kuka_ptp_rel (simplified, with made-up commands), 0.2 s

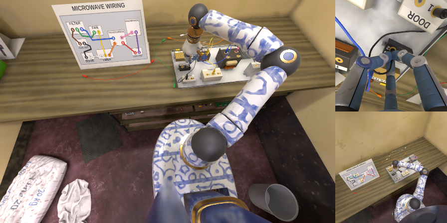R joints -123 -67 -86 102 -71 87 -42, 530 -40 909, 8 -2 -100, 5 100 -2, 0, tips 0 -5 146, 7 3 146, -11 5 146. Torso joints 454. Base. Head -7 66. Camera -2 144 1455, 41 -5 -91, -12 -99 0

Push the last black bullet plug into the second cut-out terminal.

PTP_REL {A1 -0.23, A2 -0.39, A3 -0.71, A4 0.26, A5 -0.50, A6 -0.59, A7 0.26}
GRIP(0.5)
SET_thumb({thumb_x 0.0, thumb_y 2.6, thumb_z -1.8})
SET_index({index_x -3.6, index_y -1.6, index_z -1.6})
SET_middle({middle_x 2.3, middle_y -1.3, middle_z -1.9})
